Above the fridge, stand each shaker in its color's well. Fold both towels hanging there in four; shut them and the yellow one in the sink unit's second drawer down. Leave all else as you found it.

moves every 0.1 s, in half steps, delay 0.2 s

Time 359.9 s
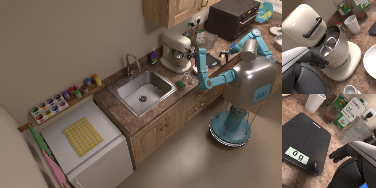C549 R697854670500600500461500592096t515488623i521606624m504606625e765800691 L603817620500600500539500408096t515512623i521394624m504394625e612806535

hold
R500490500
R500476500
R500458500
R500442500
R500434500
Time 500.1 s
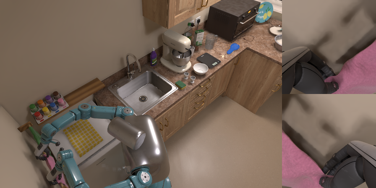C549 R323807392497600497423496437001t515539623i521555625m504556625e380786466 L353808356497600498577504564002t516462623i521445626m504444625e420771316

R502492501 L502492501i500508497m500503499
R500492500t501506498 L500492500
R499492502 L500492500
R500492500m500497498 L500490500t501491497
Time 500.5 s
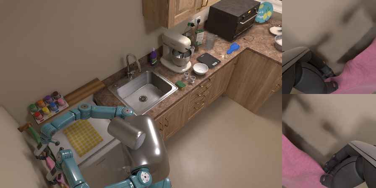C549 R323806392497600497423496436000t516539623i521554625m505555625e381785465 L353806356497600498577503564001t515461623i521446625m504444625e420770316

R500488500 L500488500
R500486500m500497499 L500486500
R500484500 L500484500
R500482500 L500482500
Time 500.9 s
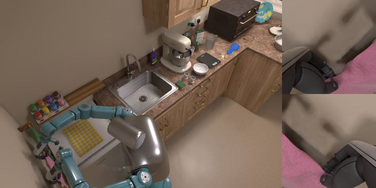C549 R323804392497600497423496437000t516539623i521554625m504554624e381784464 L353804356497600498577503564001t516461623i522447625m504444625e420770317

R500482500 L500482500
R500482500t501507498 L500482500
hold
L500496500
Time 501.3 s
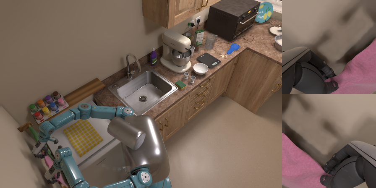C549 R323801392497600497423496436000t516539623i521554625m504554625e381782463 L353801356497600498577503564001t516461623i522447625m504444625e421768318

R500500500i499493497m500496498 Le502492504
hold
hold
Ri500493498
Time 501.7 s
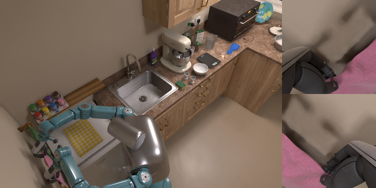C549 R323799392497600497423496436000t516540623i521555625m504554625e382781462 L353799356497600498577503564001t516461623i522447625m504444625e421767318

hold
hold
hold
hold
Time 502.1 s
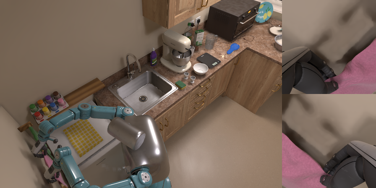C549 R323799392497600497423496436000t516539623i521554625m504554625e382781462 L353799356497600498577503564001t516461623i522447625m504444625e421767318

hold
hold
hold
R505496503 L504496505
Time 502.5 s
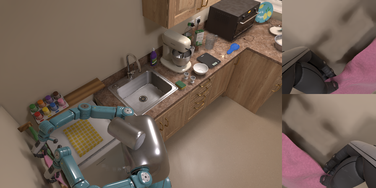C549 R323799392497600497423496436000t516539623i521554625m504554625e382781462 L353799356497600498577503564001t516461623i522447625m504444625e421767318

R512492510 L511492509500502500500
R520486517500504500500 L519484515500504500500
R525484521 L521480519500504500500
R528482523500506500500 L521482519498506499500
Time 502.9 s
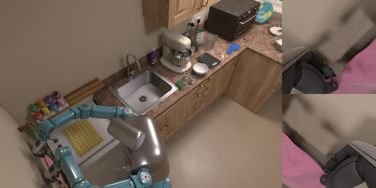C549 R324799393497600498423496437000t516539623i521554625m504554625e382781464 L354799357497600498578503563001t516461623i522447625m504444625e421766318

R530484524501506498500 L520486517498508499500
R529488526501508498500 L517488518500510500500
R530492527500512500500 L514492516500512500500
R530494527500514500500 L512496515500514500500
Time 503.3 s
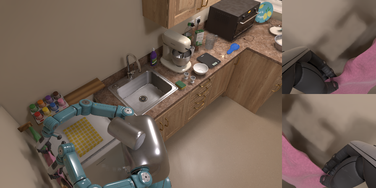C549 R330795398497600498420496440000t516539623i521554625m504554625e382779471 L359795360497600497580504560001t516461623i522447625m504444625e423764319

R530496527500514500500 L512496515500514500500
R530496527501512498500 L512498515500514500500
R530498527501512498500 L510498514500514500500
R530500527500514500500 L510500514501512498500
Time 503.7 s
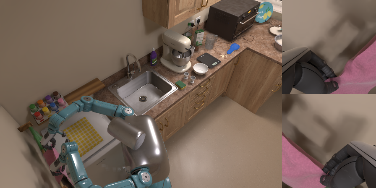C549 R336794403497600498415496448000t516539623i521554625m504554625e383778478 L361794364497600498586504552001t516461623i522447625m504444625e423764318

R531502525500514500500 L507502514501512498500
R529502526501514498500 L507504514500514500500
R528502523501514498500 L509504513500514500500
R526504522500514500500 L509502513500512500500
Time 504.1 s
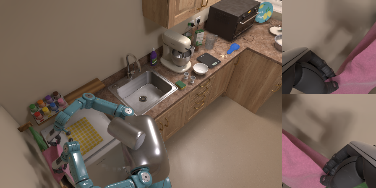C549 R343794409497600498410496456000t516539623i521554625m504554625e385778484 L364794367497600498590503543001t516461623i522447625m504444625e424764317

R523504520500510500500 L507502512500510500500
R517502514500508500500 L505502508500506500500
R512500508501506498500 L502502504500504500500
R505500503 L501502503
